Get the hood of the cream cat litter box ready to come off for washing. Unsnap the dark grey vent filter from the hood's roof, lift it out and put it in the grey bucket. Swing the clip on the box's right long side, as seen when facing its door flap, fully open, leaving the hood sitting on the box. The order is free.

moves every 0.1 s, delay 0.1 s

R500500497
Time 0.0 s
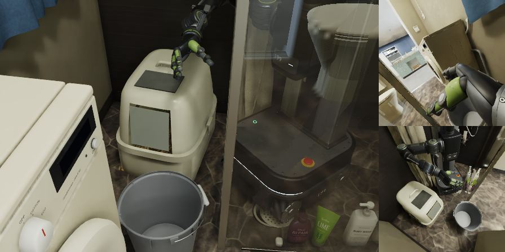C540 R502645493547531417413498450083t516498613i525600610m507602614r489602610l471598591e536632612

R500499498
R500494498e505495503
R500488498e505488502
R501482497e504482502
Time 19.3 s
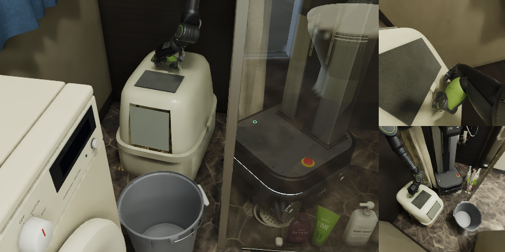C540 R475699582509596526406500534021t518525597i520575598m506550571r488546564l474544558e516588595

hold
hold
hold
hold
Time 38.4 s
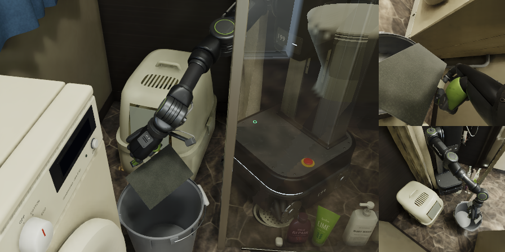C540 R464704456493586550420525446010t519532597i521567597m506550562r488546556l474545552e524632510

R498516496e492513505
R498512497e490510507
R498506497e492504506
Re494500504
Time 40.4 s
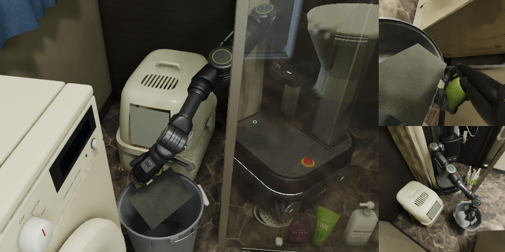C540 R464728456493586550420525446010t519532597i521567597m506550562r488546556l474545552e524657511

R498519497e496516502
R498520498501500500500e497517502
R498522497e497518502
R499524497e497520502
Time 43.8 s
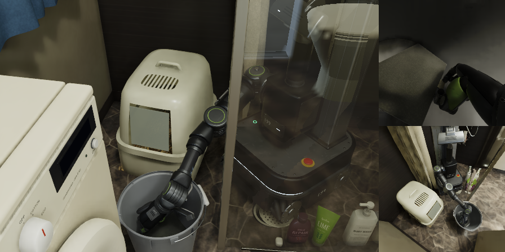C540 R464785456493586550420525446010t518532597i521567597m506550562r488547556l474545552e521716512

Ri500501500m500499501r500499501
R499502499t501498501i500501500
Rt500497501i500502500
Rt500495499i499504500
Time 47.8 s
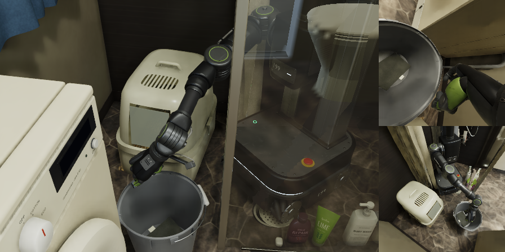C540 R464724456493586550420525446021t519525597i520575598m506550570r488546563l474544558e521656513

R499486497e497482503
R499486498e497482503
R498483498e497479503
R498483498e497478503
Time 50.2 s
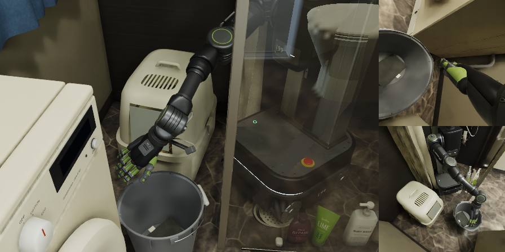C540 R464710456493586550420525446024t557591571i528629589m505634597r481627593l457607582e522640512

Rt490488513i502483514m501423500r504440511l506470513
Rt482483515i502479515m501421469r506419481l513439499
Rt482486510m500449455r505437454l515439473
Rt487492505r503472458l505463463
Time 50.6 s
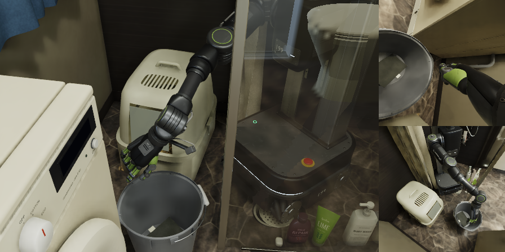C540 R464710456493586550420525446000t548581583i530615601m506563600r485571603l468580593e522640512

Rt494495502i500494503l505490475
Rt497497502m500499494r500500495
Rm500500495r500500496l501500496
R503502503500499502500
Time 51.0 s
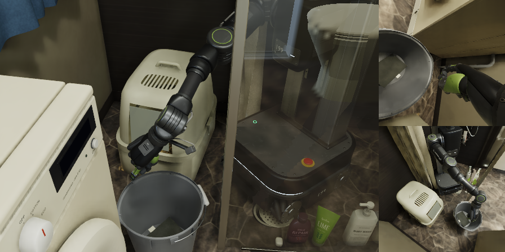C540 R464710456493586550420525446000t535572588i531605607m505546566r488543561l473542557e522640512

R508502510500497504500t499499499l500500497
R513502518500495506500
R518501523501494508500
R522501528501494509500e476486540
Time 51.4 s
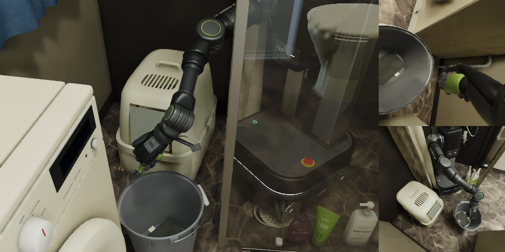C540 R467710460486586550421520443000t534571588i531604608m505546562r488543558l473542554e513636522

R526501535500493511500
R531501540500491513500
R533501543501490514500
R533501543501491514500
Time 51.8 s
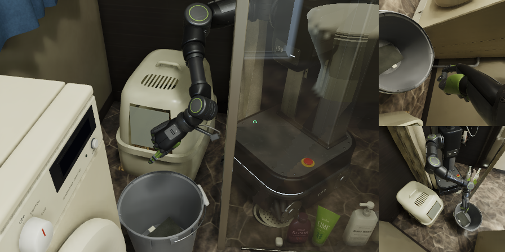C540 R478709474466582547425507434000t533571587i531604608m505546562r488543558l473542554e504630537

R532503543501493512500e495498523
R531505543502496510500e496503521
R528509543502501505500
R526513544502506501500
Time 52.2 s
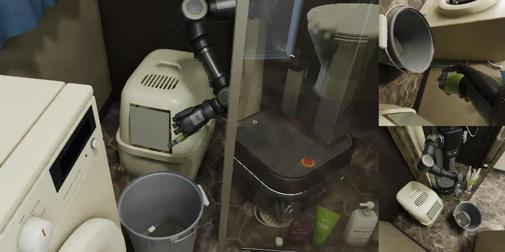C540 R491710493447574542433494426000t533571587i531604608m505546562r488543558l473542554e502629547

R524515543502510498500
R524517543503511496500
R523517543503512495500e501514519
R523517542502512495500e502515520
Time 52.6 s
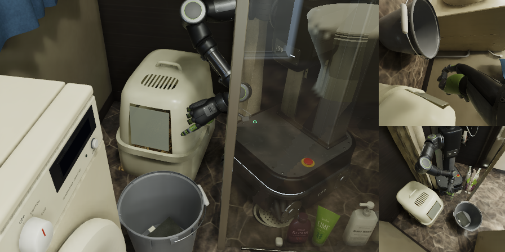C540 R502715512454574549425497434000t533571587i531604608m505546562r488543558l473542554e502633552

R524517543502512495500e503514520
R524517542502512495500e503512520
R523517543502512495500e504511520
R523517543502512495500e505511521
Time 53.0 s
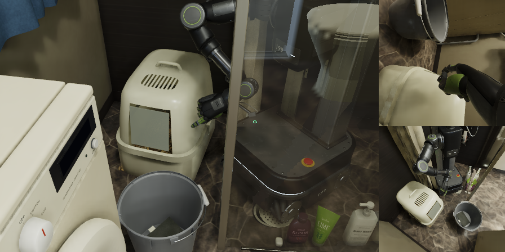C540 R513722530468576557415504448000t533570587i531604608m505546562r488543558l473542554e503639560

R523516543502512495500e506510522
R524516543502512495500e507509523
R523517542502512495500e508509523
R521517541502511496500
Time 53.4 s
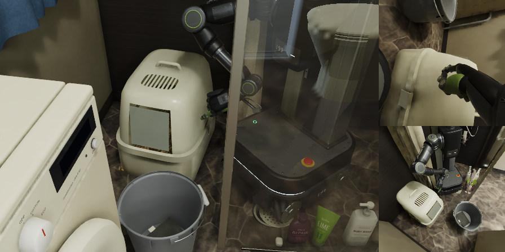C540 R524729549485576563407511464000t533570587i531604608m505546562r488543558l473542554e505643568

R517518537501509496500
R513520534501507497500
R507523529
R502525524
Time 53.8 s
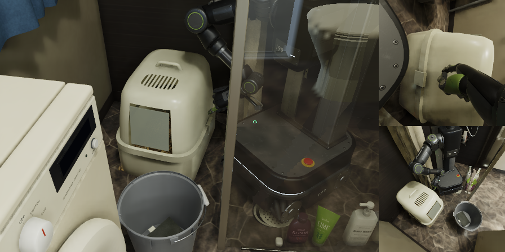C540 R532737565498575566404517477000t533570587i531604608m505546562r488543558l473542554e508646575

R500525521
R500522518
R499517514
R499512510
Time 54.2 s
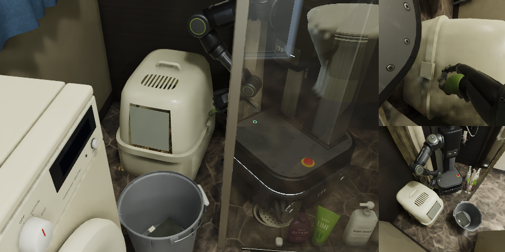C540 R532747575498575566404517478000t533570587i531604608m505546562r488543558l473542554e510650576

hold
R501502501
R500501499
Re502500505
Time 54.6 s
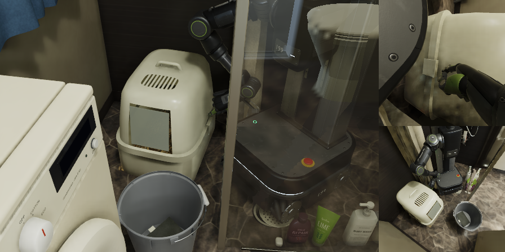C540 R532750578498575566404517478000t533570587i531604608m505546562r488543558l473542554e511652576

hold
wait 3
R500500500
R501499500
hold
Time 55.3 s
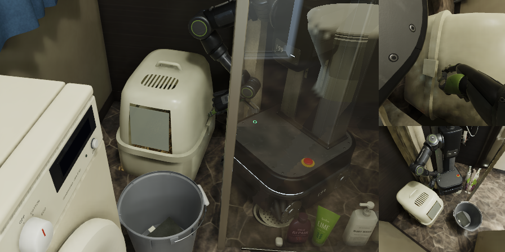C540 R532750578498575566404517478000t533570587i531604608m505546562r488543558l473542554e511652577

hold
R500501500
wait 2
R499502499
R498504499500501499500
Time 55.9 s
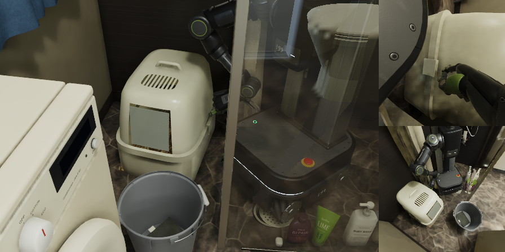C540 R532750578498575566404517478000t533570587i531604608m505546562r488543558l473542554e511652577

R498505499
R498505499
R498506498
R498506498
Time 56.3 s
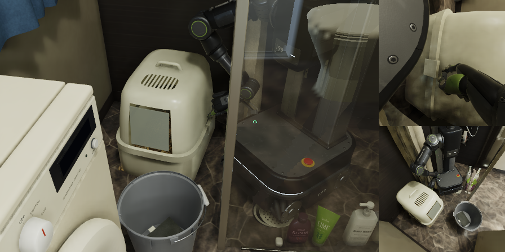C540 R532751578500575566404518479000t533570587i531604608m505546562r488543558l473542554e511652576

R498506499
R499506500
R498506500
R499506500
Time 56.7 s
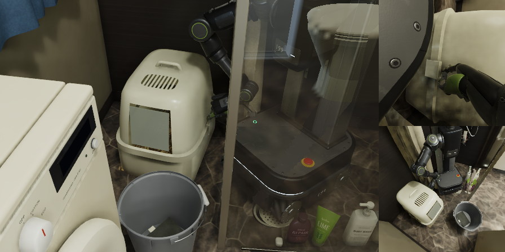C540 R531754578500575566404518479000t533570587i531604608m505546562r488543558l473542554e511653575

R500505500
R500505500
R500505499i500501499
R500499500
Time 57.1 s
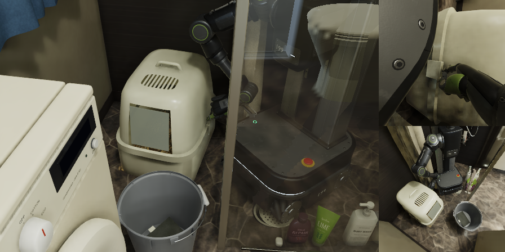C540 R531756578499575566404517479000t533570587i529603608m505546562r488543558l473542554e512655574

hold
R499500500
hold
hold
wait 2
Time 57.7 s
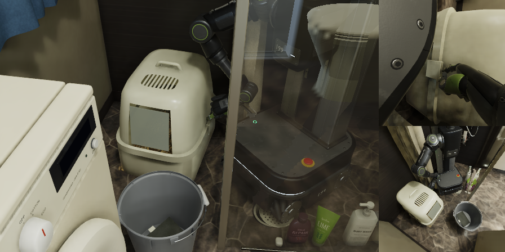C540 R531755578499575566404518479000t533570587i530604607m505546562r488543558l473542554e512654574

Ri501500500
R500502499
R501503499
R503502499499500498500
R505500498498500494500
R506500497498500492500i501499501
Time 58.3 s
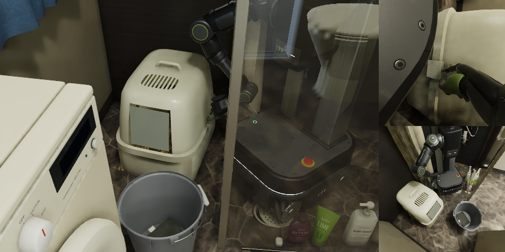C540 R531756577501576565404519479000t533570587i529605607m505546562r488543558l473542554e512654574

R508500497498500491500i502499501
R510501497497499489500
R511501496497499487500i503496502
R511502497497499486500i505496502
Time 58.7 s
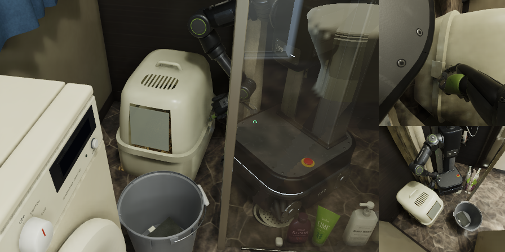C540 R534755576510578562407529478000t533570587i525607606m505546562r488543558l473542554e511650577

R509504498497499485500i506496502
R507506500497500485500i508497501
R503506501498500486500i507498500
R502503500497500487500i505501499
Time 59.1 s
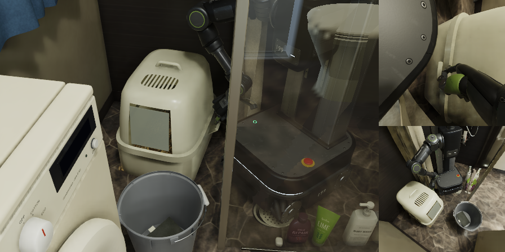C540 R538756575524578557414545475000t533570587i531603608m505546562r488543558l473542554e510645580

R502503499497500489500i503499500
R502506499498500491500i502499500
R502508498498500492500i502499500
R502508499498500493500
